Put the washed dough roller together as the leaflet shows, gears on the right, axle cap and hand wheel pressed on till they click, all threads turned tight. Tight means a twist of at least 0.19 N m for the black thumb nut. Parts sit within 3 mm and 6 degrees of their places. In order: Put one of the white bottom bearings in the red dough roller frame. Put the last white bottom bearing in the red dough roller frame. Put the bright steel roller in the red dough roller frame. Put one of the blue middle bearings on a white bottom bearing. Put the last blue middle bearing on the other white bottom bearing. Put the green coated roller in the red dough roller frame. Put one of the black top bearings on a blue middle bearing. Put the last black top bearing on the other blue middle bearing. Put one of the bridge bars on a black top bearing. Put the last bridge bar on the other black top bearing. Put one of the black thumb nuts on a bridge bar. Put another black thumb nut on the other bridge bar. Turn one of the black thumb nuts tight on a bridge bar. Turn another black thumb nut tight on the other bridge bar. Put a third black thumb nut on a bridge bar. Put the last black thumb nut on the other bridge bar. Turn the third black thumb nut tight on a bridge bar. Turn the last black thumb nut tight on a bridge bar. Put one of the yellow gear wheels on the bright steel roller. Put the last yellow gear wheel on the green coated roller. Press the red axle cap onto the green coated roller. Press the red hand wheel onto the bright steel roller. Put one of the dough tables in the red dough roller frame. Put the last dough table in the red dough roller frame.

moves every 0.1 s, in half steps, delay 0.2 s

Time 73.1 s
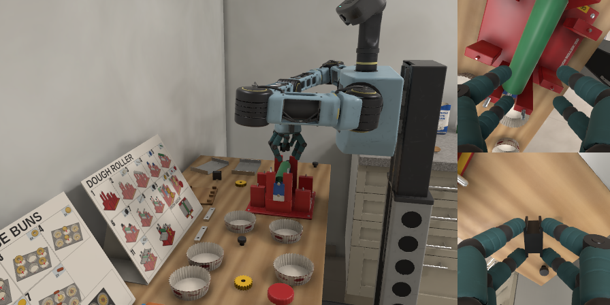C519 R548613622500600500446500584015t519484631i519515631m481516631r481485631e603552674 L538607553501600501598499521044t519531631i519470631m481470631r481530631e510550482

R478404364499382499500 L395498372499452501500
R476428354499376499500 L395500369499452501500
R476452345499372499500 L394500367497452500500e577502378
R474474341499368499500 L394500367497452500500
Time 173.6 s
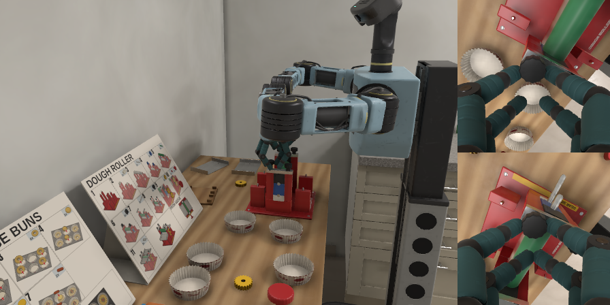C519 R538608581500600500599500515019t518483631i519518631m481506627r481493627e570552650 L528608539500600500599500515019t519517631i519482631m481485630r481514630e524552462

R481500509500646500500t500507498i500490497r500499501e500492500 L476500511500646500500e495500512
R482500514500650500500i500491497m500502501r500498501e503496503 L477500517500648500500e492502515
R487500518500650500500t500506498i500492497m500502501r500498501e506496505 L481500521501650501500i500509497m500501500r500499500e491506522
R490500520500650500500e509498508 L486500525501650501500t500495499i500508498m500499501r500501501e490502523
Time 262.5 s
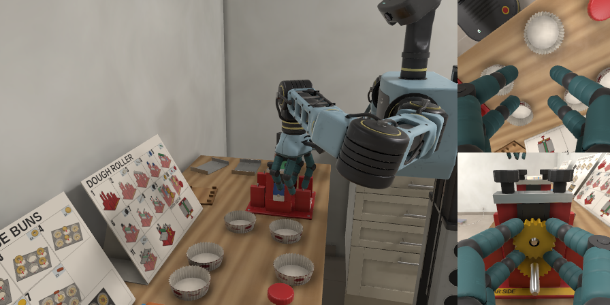C519 R547626591474500404404500526021t519482630i519519631m481518630r481483631e627603612 L532595469500600500426500433031t519524631i519477631m481477631r481524631e551551396

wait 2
Rt500501499i500498499m500498499r500501499
Rt500501500i500501500m500501500r500501500
R500500497t500498500i500502500m500502500r500498500
R503500500t500496500i500504500m500504500r500496500
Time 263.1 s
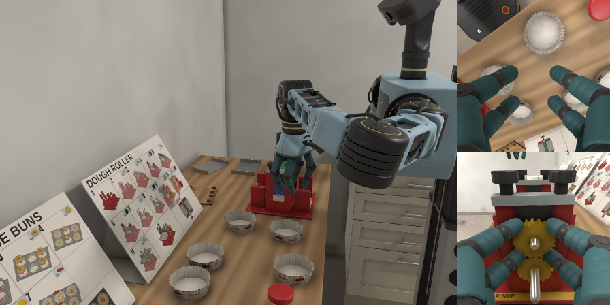C519 R546626590473500404404500527022t519482630i519520631m481518630r481483631e627603612 L532595469500600500426500433031t519524631i519477631m481477631r481524631e551551396

R505498513t500491500i500508500m500509500r500489500
R511498529504500501500t500490500i500509500m500509500r500489500
R523500548526496505500t500494500i500505500m500506500r500493500
R537502561553490510500
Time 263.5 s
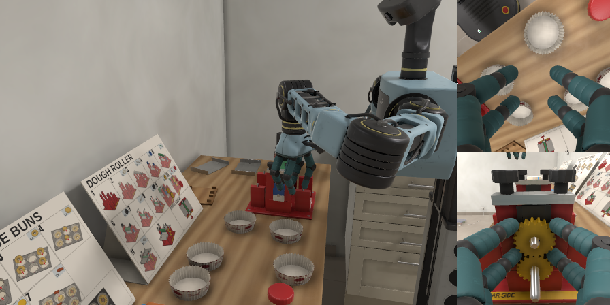C519 R547626592473501404404500527037t519474631i519527631m481526631r481474631e627603612 L532595469500600500426500433031t519524631i519477631m481477631r481524631e551551396

R547504562584484515500
R554506557608478518500i500499500
R559506551623470517500e572374560
R560508547627464516500
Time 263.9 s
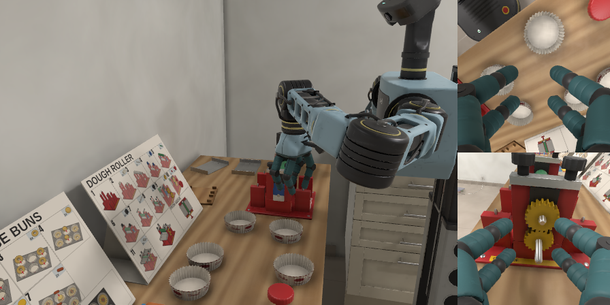C519 R553627602478534409403486518041t519472631i519529631m481528631r481472631e633593619 L532595469500600500426500433031t519524631i519477631m481477631r481524631e551551396

R559508543626454510500
R556510540623448504500
R551510536616448498500
R547508535605452495500
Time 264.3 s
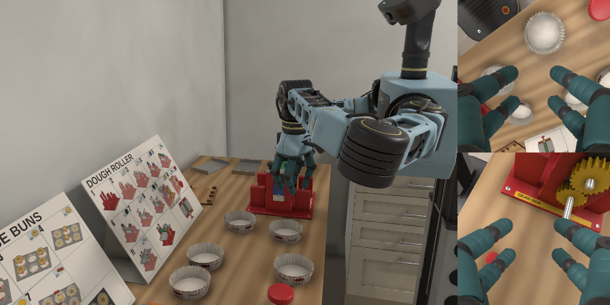C519 R563631610490584447404478483040t519472631i519528631m481528631r481472631e643575626 L532595469500600500426500433031t519524631i519477631m481477631r481524631e551551396

R537506528583462495500
R526504521561474496500
R516502512535486497500
hold
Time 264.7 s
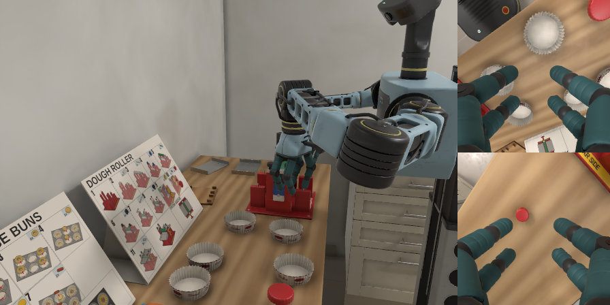C519 R569632616499600493411496455040t519472631i519528631m481528631r481472631e646572626 L532595469500600500426500433031t519524631i519477631m481477631r481524631e551551396

hold
hold
hold
hold
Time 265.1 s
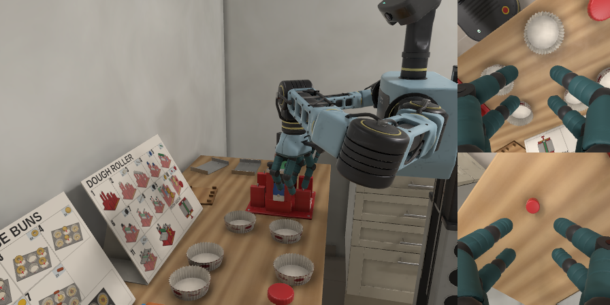C519 R570633617500600500412500452040t519472631i519528631m481528631r481472631e646571626 L532595469500600500426500433031t519524631i519477631m481477631r481524631e551551396

hold
R503510500t500504500i500495500m500496500r500505500
R503524500500498500500
R503546500t500504500m500496500
R503562500t500501500i500496499m500497500r500503499
R503566500t500503500i500493499m500494499r500506499
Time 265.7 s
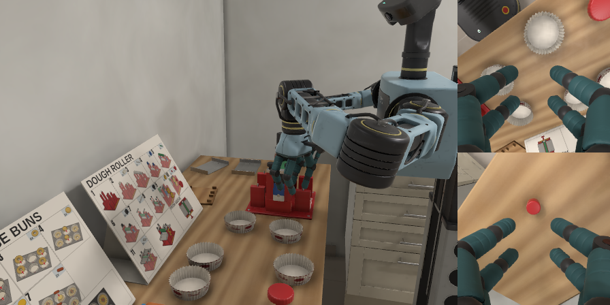C519 R570636617500600500412500452032t519475630i519524631m481525631r481476631e645571626 L532595469500600500426500433031t519524631i519477631m481477631r481524631e551551396

R503564500t500501500i500498500m500499500r500502500
R501552499t500504500i500495499m500495499r500506499e472472513
R501542499t500500501i500504501m500502501r500498501e471464514
R503526500m500502501
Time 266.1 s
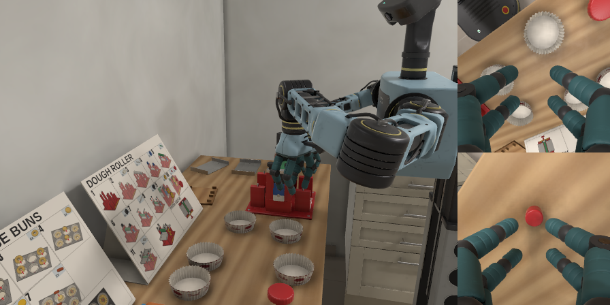C519 R570646617500600500413500451026t519478630i519519630m481521630r481480630e642567628 L532595469500600500426500433031t519524631i519477631m481477631r481524631e551551396

hold
Ri500502500
hold
hold
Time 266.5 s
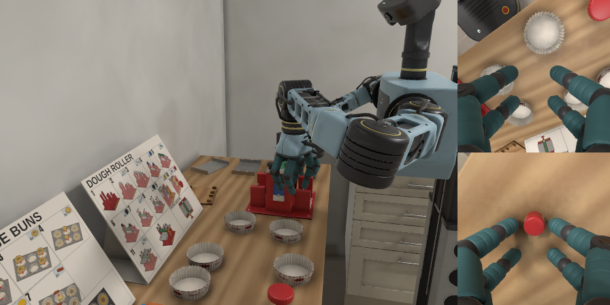C519 R570650617500600500413500451030t519477631i519523631m481523631r481478631e639564629 L532595469500600500426500433031t519524631i519477631m481477631r481524631e551551396

R501500499t500506500i500495500m500495500r500505500
hold
Rt500506500i500495500m500495500r500505500
Rt500504500i500495500m500495500r500505500
Ri500498500m500499500r500502500
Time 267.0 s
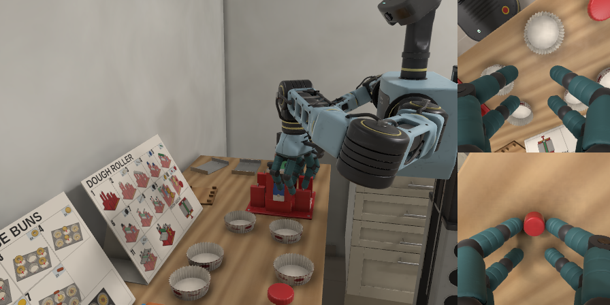C519 R570650617500600500413500451020t519483631i519519631m481519631r481482631e639564629 L532595469500600500426500433031t519524631i519477631m481477631r481524631e551551396

Rt500505498i500494498m500495498r500505498
Ri500493498m500495498r500505498
R501498499t500506498i500491497m500494498r500506498
R500488497
R501474499
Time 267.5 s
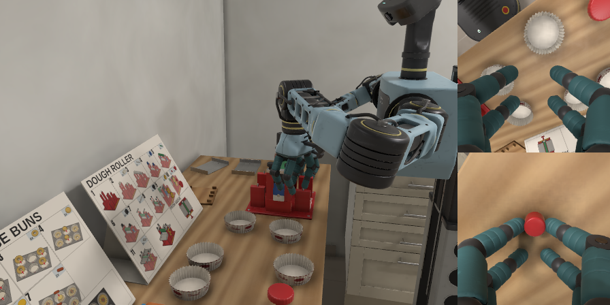C519 R570650617500600500413500451017t519485631i519518631m481513630r481487630e639564629 L532595469500600500426500433031t519524631i519477631m481477631r481524631e551551396

R500450497496506499500
R500432497490518499500
R495436493474546498500
R490450488459574495500
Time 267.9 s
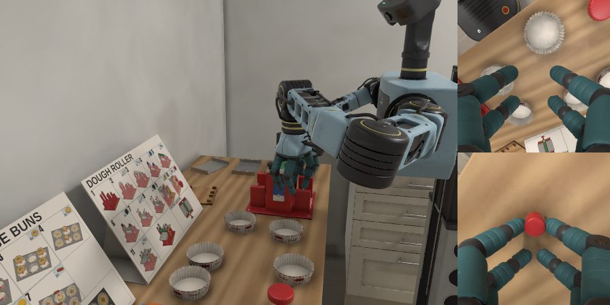C519 R570645617500600499412500453017t519485631i519518631m481510629r481490629e643568628 L532595469500600500426500433031t519524631i519477631m481477631r481524631e551551396

R484466485446598491500
R479472484437608486500e501524493
R479476484434610480500e500520494
R481476482431608472500e496518496
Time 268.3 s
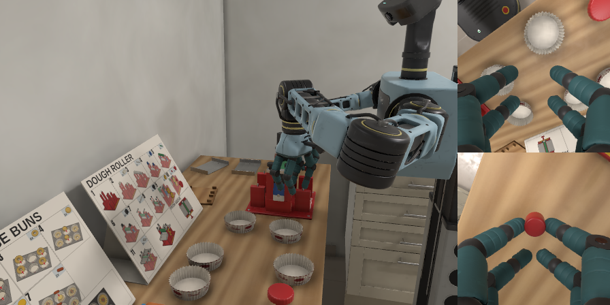C519 R568638615498598478401496490017t519485631i519518631m481510629r481490629e644573626 L532595469500600500426500433031t519524631i519477631m481477631r481524631e551551396

R481478482430602463500e489518498
R479478481429598454500
R479478481425592445500
R479478481424586438500
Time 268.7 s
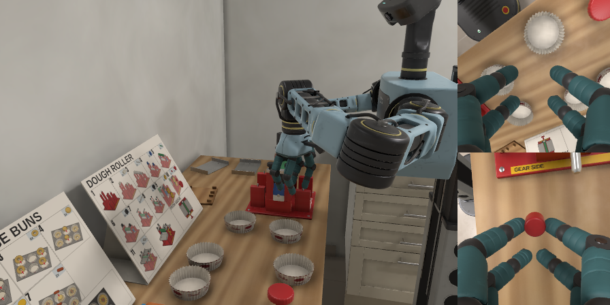C519 R564634611490584447412518545017t519485631i519518631m481510629r481490629e643576626 L532595469500600500426500433031t519524631i519477631m481477631r481524631e551551396

R479478481422578431500
R479480481422572426500
R478480480419562420500
R478480480418554414500
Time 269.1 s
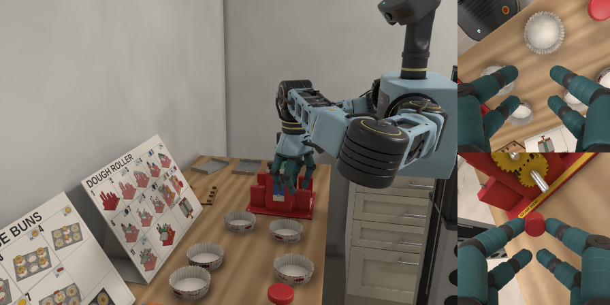C519 R561630608484560422453565560017t519485631i519518631m481510629r481490629e639580625 L532595469500600500426500433031t519524631i519477631m481477631r481524631e551551396

R479480478417544410500
R479480478417536410500
R480482474420528413500
R480484471427520423500
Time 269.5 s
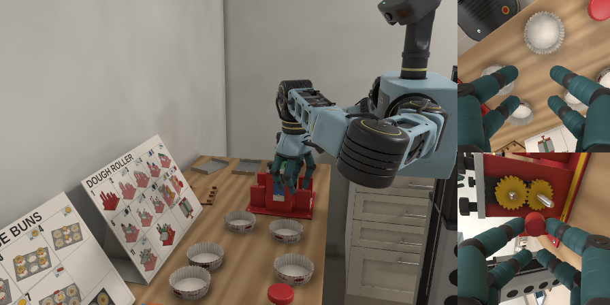C519 R557626605480530407506596529017t519485631i519518631m481510629r481491629e633588623 L532595469500600500426500433031t519524631i519477631m481477631r481524631e551551396

R483488465446514443500
R486492462469508466500
R492494471
hold
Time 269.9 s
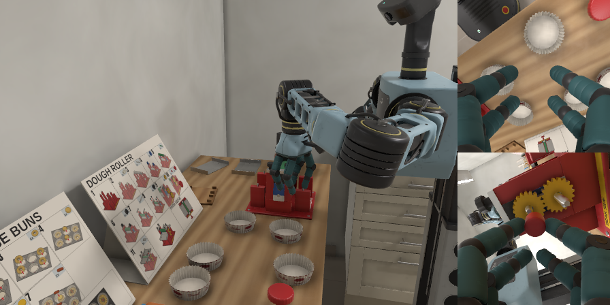C519 R554624600475503403545589491017t519485631i519518631m481510629r481491629e630593620 L532595469500600500426500433031t519524631i519477631m481477631r481524631e551551396

R500498492499500499500
hold
hold
hold
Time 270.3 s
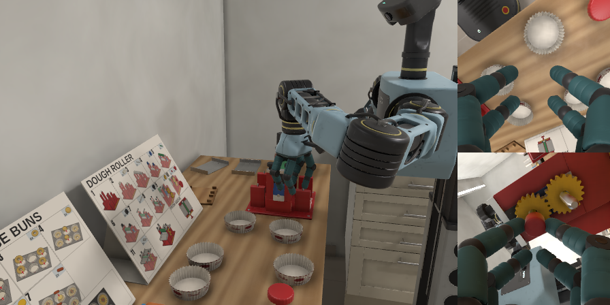C519 R553623597474500403548587487017t519485631i519518631m481510629r481491629e630594619 L532595469500600500426500433031t519524631i519477631m481477631r481524631e551551396

R500498492
R497496486500502500500
R493496480
R495496482
R498498485
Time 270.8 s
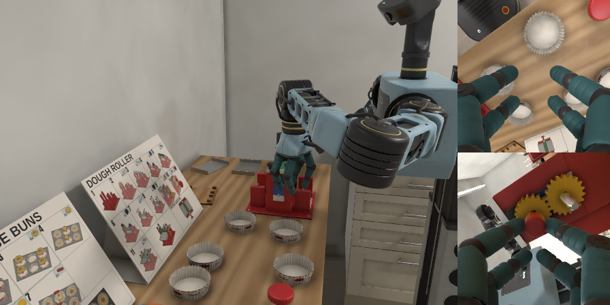C519 R552623596474500403548587487017t519485631i519518631m481510629r481491629e631594619 L532595469500600500426500433031t519524631i519477631m481477631r481524631e551551396

hold
hold
hold
hold
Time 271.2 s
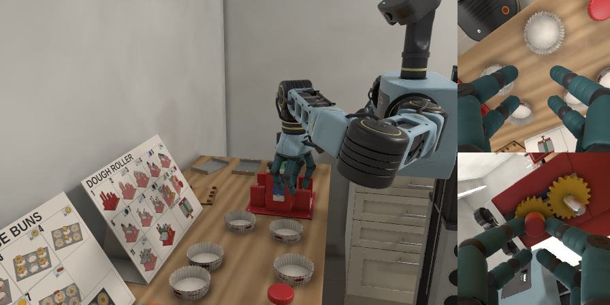C519 R551623594474500404548586487017t519485631i519518631m481510629r481491629e631594619 L532595469500600500426500433031t519524631i519477631m481477631r481524631e551551396

Rt500512495i500480491m500489495r500511495
R500498497t500522489i500466481m500475485r500525485
Rt500530482i500456468m500466474r500533474
Rm500469476
R501500493i500456468
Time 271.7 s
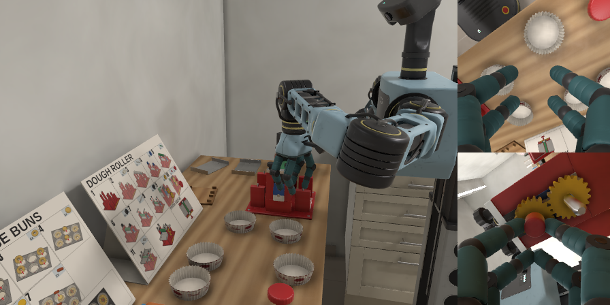C519 R551623594474500404548586487014t519486630i519516631m481506627r481495627e631594619 L532595469500600500426500433031t519524631i519477631m481477631r481524631e551551396

R499500489e503508494
R499500483e502514491
R496498480e502516489
R498498479e501514490
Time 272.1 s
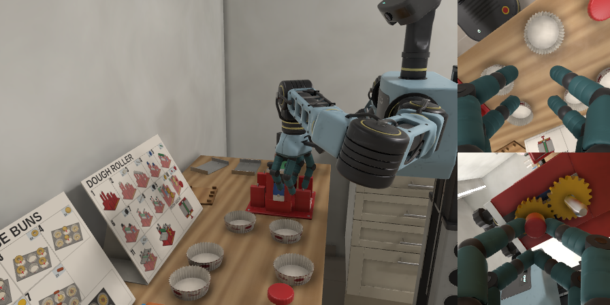C519 R551623593474500404548587487013t519487630i519516631m481505627r481496627e631595619 L532595469500600500426500433031t519524631i519477631m481477631r481524631e551551396

R496500480
hold
hold
R501498493
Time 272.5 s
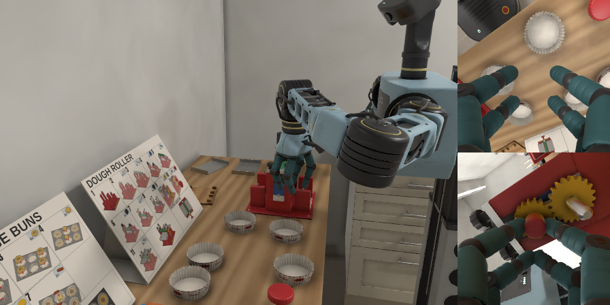C519 R551623592473500404548587487013t519487630i519516630m481505627r481496627e632596618 L532595470500600500426500433031t519524631i519477631m481477631r481524631e551550396

R503498503
R505498513
R507498520
R508500518
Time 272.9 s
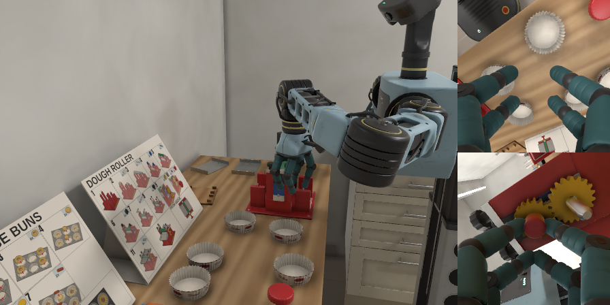C519 R551623592473500404548587487013t519487630i519516630m481505627r481496627e632596618 L532595469500600500426500433031t519524631i519477631m481477631r481524631e551551395

hold
hold
R501498501
hold
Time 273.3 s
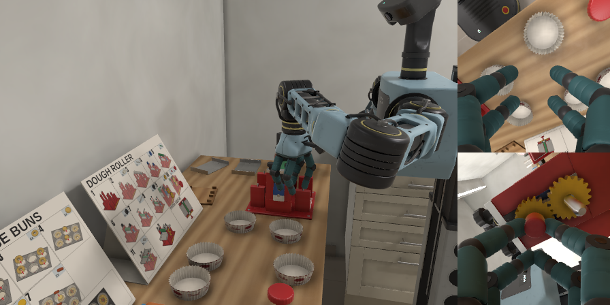C519 R551623594474500404548586487013t519487630i519516630m481505627r481496627e631596618 L532595469500600500426500433031t519524631i519477631m481477631r481524631e551551396

hold
hold
R501498496
hold
hold
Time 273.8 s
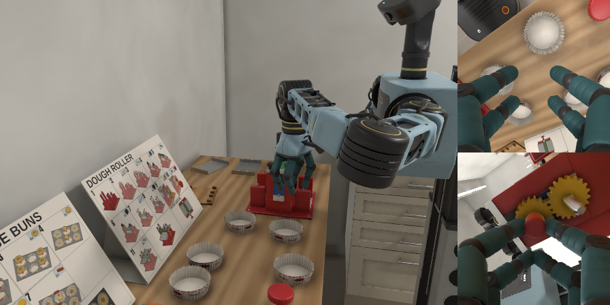C519 R551623595474500404548586487013t519487630i519516630m481505627r481496627e631596618 L532595469500600500426500433031t519524631i519477631m481477631r481524631e551551396

R500500492
R498500485
R496500478
R495498473
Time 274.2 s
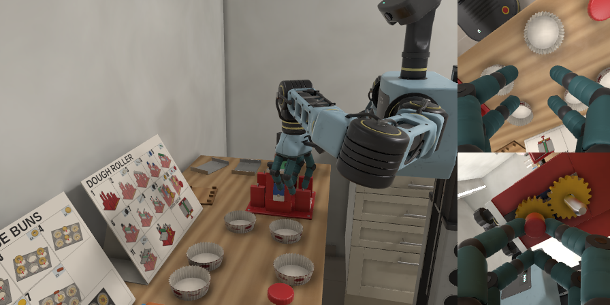C519 R551623593474500404548586487013t519487630i519516630m481505627r481496627e631596618 L532595469500600500426500433031t519524631i519477631m481477631r481524631e551551396

R496498475
R496498475
hold
R496498478
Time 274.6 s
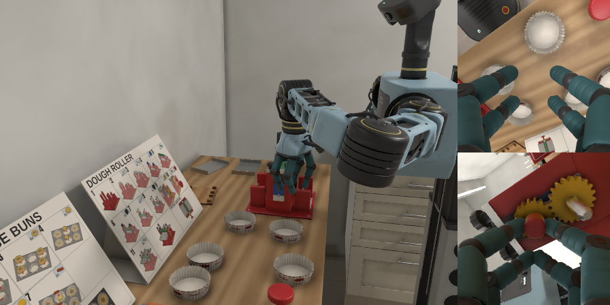C519 R551623592473500404548587487013t519487630i519516630m481505627r481496627e632596617 L532595470500600500426500433031t519524631i519477631m481477631r481524631e551551396

R499498489t499530482i500458470
R501498499
R506500508
R508500518
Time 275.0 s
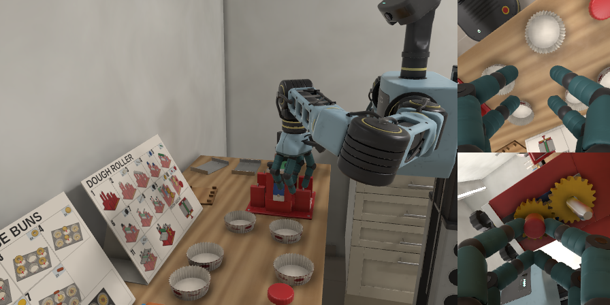C519 R551623592473501404548586487013t518487630i519516630m481505627r481496627e632596618 L532595469500600500426500433031t519524631i519477631m481477631r481524631e551551395

R508500518
hold
hold
hold
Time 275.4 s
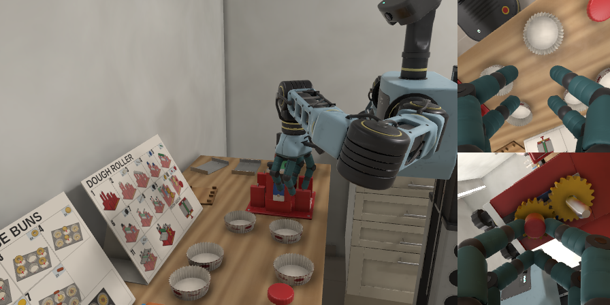C519 R551623593474500403548586487013t518487630i519516630m481505627r481496627e631596617 L532595468500600500426500433031t519524631i519477631m481477631r481524631e551551395

R501500499t501523488i500465479m500476483r500524483
R499500489t500508497i500487495m500491495r500509495
R499500489t500499500i500501500m500501500r500499500
Rt500497500i500503500m500503500r500497500
R500498492t500496500i500505500m500505500r500496500
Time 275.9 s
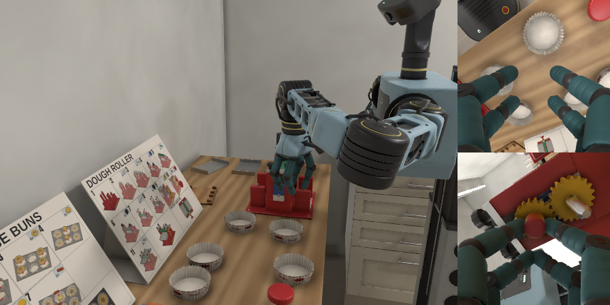C519 R551623592474500404548587487015t518486630i519517631m481506627r481495627e632596617 L532595469500600500426500433031t519524631i519477631m481477631r481524631e551550396

Rt500493500i500507500m500510502r500489502
Rt500493500m500511503r500488503
R501500501t500497501i500506501m500510503r500489503
R508500524m500507502r500493502
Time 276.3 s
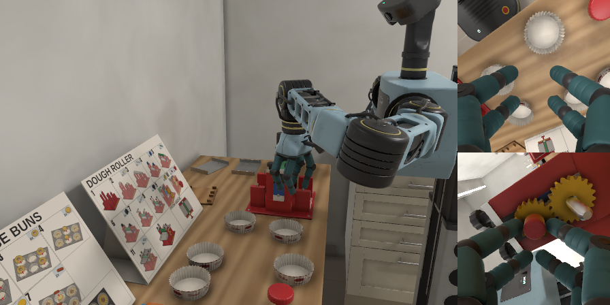C519 R551623592474500404548587487025t518479630i519520630m481513628r481487628e632596617 L532595469500600500426500433031t519524631i519477631m481477631r481524631e551551396

R522496547i500499500r500496501
R556478546i500498500m500503501
R592460527e578458512
R619442497r500499500e614460496
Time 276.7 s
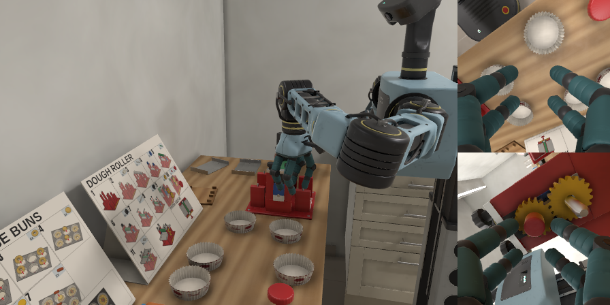C519 R552623596473500404548587487031t518478631i519524631m481521631r481479631e633595618 L532595469500600500426500433031t519524631i519477631m481477631r481524631e551551396

R628434479e628462479
R611442474e608468474
R583456478
R549472488
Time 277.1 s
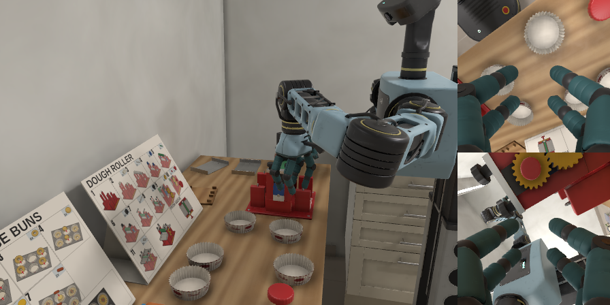C519 R569615596472501404548587487029t518478631i519523631m481522631r481478631e651588617 L532595469500600500426500433031t519524631i519477631m481477631r481524631e551551396

hold
R511494497
hold
hold
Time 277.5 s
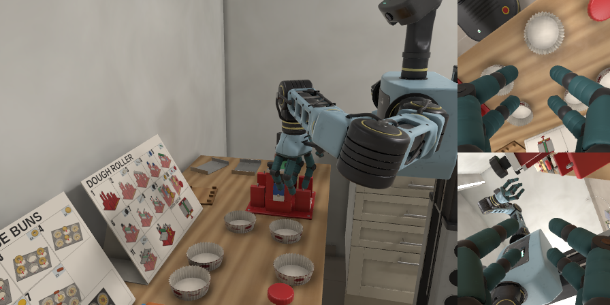C519 R577610594473501404548586487029t518478631i519523631m481522631r481478631e657586615 L532595469500600500426500433031t519524631i519477631m481477631r481524631e551551396

hold
B500501500
B498507500
B495520499
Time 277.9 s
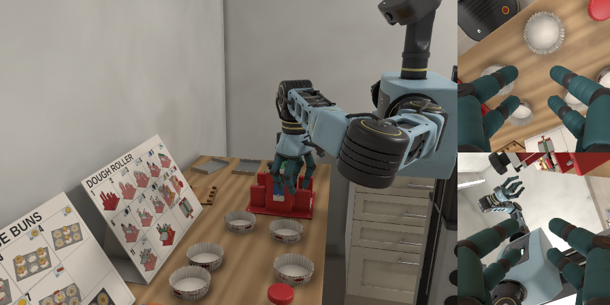C519 R577610594473500404548587487029t518478631i519523631m481522631r481478631e657587614 L532595469500600500426500433031t519524631i519477631m481477631r481524631e551551396

B492534499
B489547499
B487555499
B486561498
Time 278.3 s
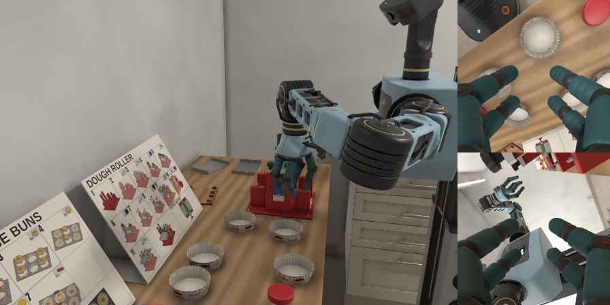C519 R577611585473500404548586486029t518478631i519523631m481522631r481478631e657586602 L532595460500600499426500433031t519524631i519477631m481477631r481524631e551551382

B486561498
B487558498
B488550498
B491540499
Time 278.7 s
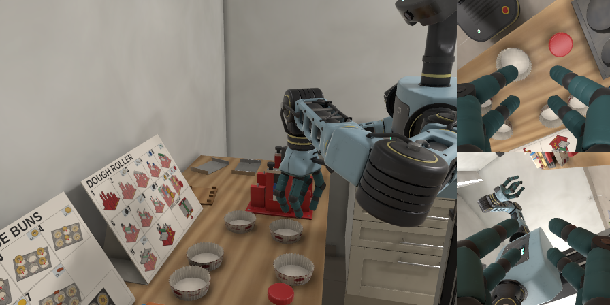C519 R577610559473500404548587486029t518478631i519523631m481522631r481478631e657587576 L531595434500600500426500433031t519524631i519477631m481477631r481524631e549551358

B494527499
B497513500
B498511500
B498521499
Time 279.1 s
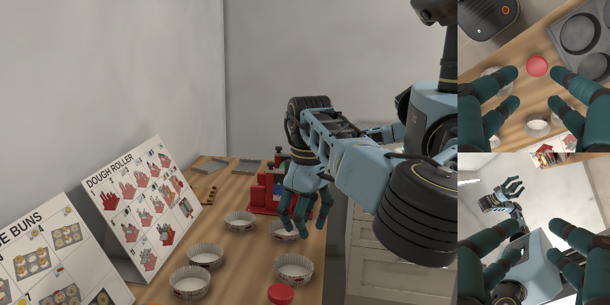C519 R577610543472500404548587487029t518478631i519523631m481522631r481478631e657587563 L530595418500600501425501433031t519524631i519477631m481477631r481524631e548551346

B497537498
B496547498
B496551499
B496545499
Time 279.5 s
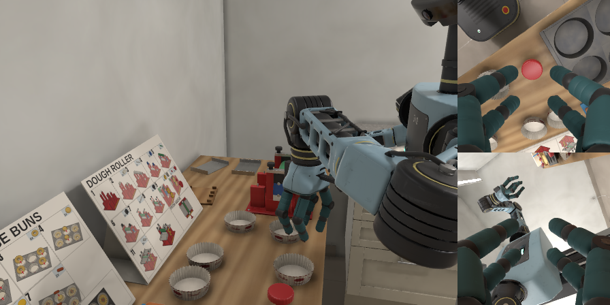C519 R576611535472499404548586485029t518478631i519523631m481522631r481478631e655586550 L529595411500600499425499434031t519524631i519477631m481477631r481524631e546551332

B497531499
B499514499
R505504515
hold
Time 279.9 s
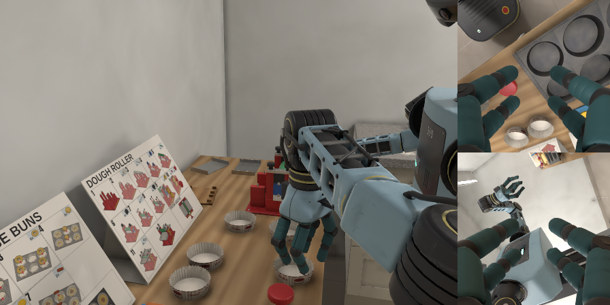C519 R572610516472501404548587486029t518478631i519523631m481522631r481478631e652587537 L525595392500600501425501434031t519524631i519477631m481477631r481524631e543551320

hold
hold
hold
hold
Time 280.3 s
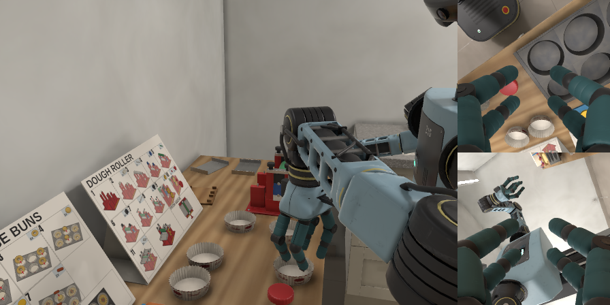C519 R573610519472500404548586486029t518478631i519523631m481522631r481478631e653586537 L525595394500600500425500434031t519524631i519477631m481477631r481524631e543551320

hold
hold
hold
hold
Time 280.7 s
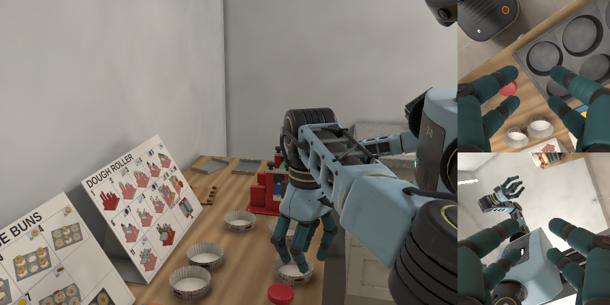C519 R573610518472500404548586486029t518478631i519523631m481522631r481478631e652587537 L525595394500600500425500434031t519524631i519477631m481477631r481524631e543551320

R494500483509498505500t500494500i500505500m500506500r500494500
R484504467520496513500t500485500i500515500m500515500r500485500
R463508434541490526500
R446514402561484540500r500490500
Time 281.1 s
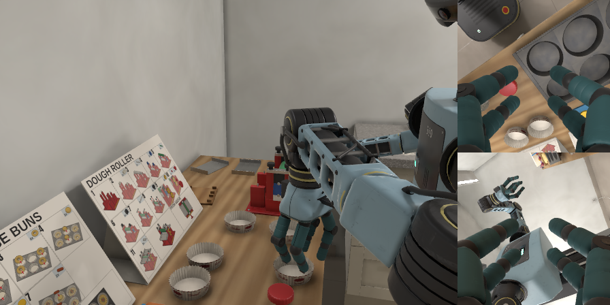C519 R572610517472501404547587488035t518474631i519525631m481525631r481475631e652587537 L525595393500600500425500434031t519524631i519477631m481477631r481524631e543551320

R429518373577478552500
R418520355588474558500
R417518354588468558500
R424516360583466554500e398468556
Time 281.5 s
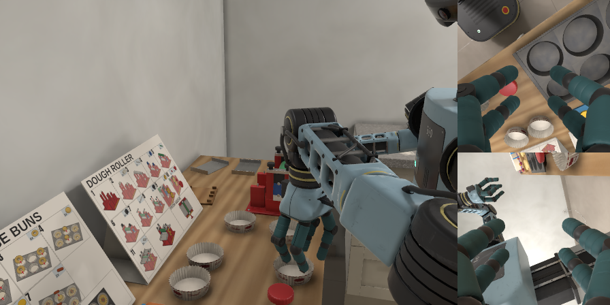C519 R564614502479526406528594520058t518463631i519537631m481537631r481463631e648586540 L525595394500600500425500434031t519524631i519477631m481477631r481524631e543551320

R431516371576462550500e380518528
R431516374573458545500e356576488
R428516372573452542500e324602456
R419516358578444539500e277596424
